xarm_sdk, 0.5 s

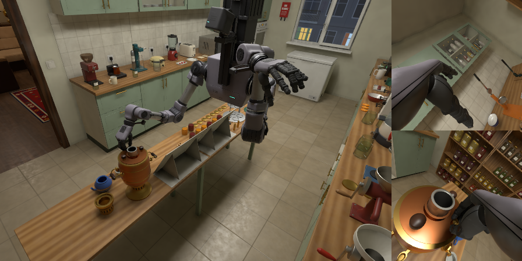R 588 -319 322, -1 4 -100, 99 16 0, 11, tips 15 33 124, 21 58 126, 5 58 125, -12 43 56, -28 40 51. L 511 433 867, 27 67 -69, -50 -51 -69, 96, tips 15 12 123, 26 -105 124, 5 -106 125, -16 -106 122, -40 -102 103. Base. Camera 1112 594 1117, -66 -51 -55, -63 77 4
right.set_servo_cartesian([587.5, -318.9, 322.0, -180.0, -2.5, 99.2])
right.set_gripper_position(93)
right.move_thumb(14.8, 32.7, 124.0)
right.move_index(21.4, 58.0, 125.7)
right.move_middle(5.0, 58.4, 124.7)
right.move_ring(-11.8, 42.8, 55.6)
right.move_little(-27.7, 39.8, 50.9)
left.set_servo_cartesian([511.3, 432.9, 867.2, -134.9, 11.3, -33.2])
left.set_gripper_position(850)
left.move_thumb(15.0, 12.0, 123.1)
left.move_index(25.9, -105.4, 124.4)
left.move_middle(5.0, -106.2, 125.3)
left.move_ring(-16.1, -106.3, 121.7)
left.move_little(-39.7, -102.0, 103.2)
base.move(0.0, 0.0, 0.0)

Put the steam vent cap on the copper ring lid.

right.set_servo_cartesian([587.7, -318.8, 318.2, -180.1, -2.4, 99.3])
right.set_gripper_position(0)
right.move_thumb(16.8, 42.7, 121.0)
right.move_index(20.4, 50.0, 122.7)
right.move_middle(5.0, 54.4, 123.0)
right.move_ring(-11.6, 42.5, 55.8)
right.move_little(-27.5, 39.9, 50.9)
